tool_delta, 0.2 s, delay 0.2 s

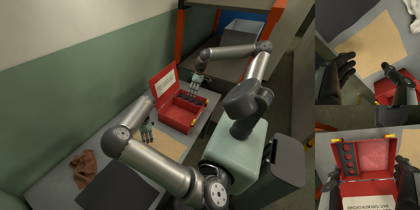R 285 683 889, 0 100 0, -57 0 -82, 126, tips 0 -75 145, 23 74 147, 0 74 147, -23 74 147. L -78 772 536, 0 100 0, -27 0 96, 62, tips 0 43 145, 23 -37 147, 0 -37 147, -23 -37 147. Base. Camera 1016, -1 69 73, 100 1 0

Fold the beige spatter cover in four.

R500500500500500500500 L520483519500500470497t500496500i500499499m500499499r500499499 B500500500
